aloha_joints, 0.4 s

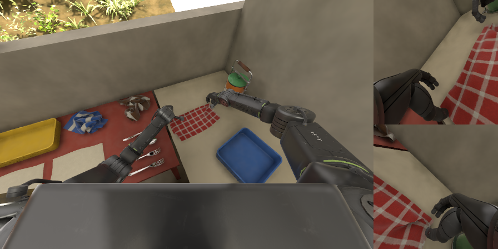R joints 60 28 -91 57 56 -23 26, 648 -154 849, 8 3 -100, 92 38 9, 31, tips 12 18 104, 20 60 105, 6 61 105, -9 34 55, -18 33 50. L joints 20 13 -37 86 -8 -64 44, 553 97 849, 8 4 -100, -100 -5 -9, 50, tips 12 -9 104, 20 -71 105, 5 -71 105, -8 -34 56, -18 -33 50. Torso joints 839. Base. Head 0 60. Camera 121 -1 1492, 50 0 -87, 0 -100 0
[0.342, 0.220, -0.653, 1.508, -0.131, -1.110, 0.762, 0.62, 0.012, -0.009, 0.104, 0.020, -0.071, 0.105, 0.005, -0.071, 0.105, -0.008, -0.034, 0.056, -0.018, -0.033, 0.050, 1.049, 0.480, -1.592, 0.996, 0.969, -0.399, 0.449, 0.38, 0.012, 0.018, 0.104, 0.020, 0.060, 0.105, 0.006, 0.061, 0.105, -0.009, 0.034, 0.055, -0.018, 0.033, 0.050, 0.839, 0.000, 0.000, 0.000, 0.000, 1.046]

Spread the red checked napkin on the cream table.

[0.345, 0.221, -0.651, 1.526, -0.125, -1.129, 0.755, 0.62, 0.012, -0.008, 0.104, 0.020, -0.071, 0.105, 0.005, -0.071, 0.105, -0.008, -0.034, 0.056, -0.017, -0.032, 0.050, 1.056, 0.491, -1.587, 1.017, 0.968, -0.413, 0.453, 0.38, 0.013, 0.017, 0.104, 0.020, 0.060, 0.105, 0.006, 0.061, 0.105, -0.009, 0.034, 0.054, -0.018, 0.033, 0.050, 0.839, 0.000, 0.000, 0.000, 0.002, 1.046]
